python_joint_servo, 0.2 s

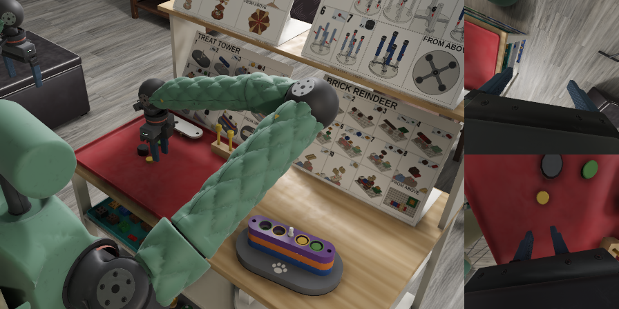R joints 119 20 -108 116 -68 72 -3, 584 90 70, 0 0 -100, 100 3 0, 35. L joints 122 87 -92 119 107 -115 36, 517 552 226, 0 0 -100, 0 100 0, 110. Torso joints 453. Camera -339 -710 989, 68 40 -61, 52 -86 1
right.servo_j([2.077, 0.344, -1.891, 2.032, -1.192, 1.253, -0.050])
right.gripper.move(0.035)
left.servo_j([2.137, 1.518, -1.606, 2.078, 1.867, -2.012, 0.625])
left.gripper.move(0.110)
torso.move(0.453)

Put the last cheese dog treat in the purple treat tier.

right.servo_j([2.054, 0.265, -1.885, 1.962, -1.197, 1.241, -0.037])
left.servo_j([2.137, 1.518, -1.606, 2.079, 1.867, -2.011, 0.626])
torso.move(0.454)
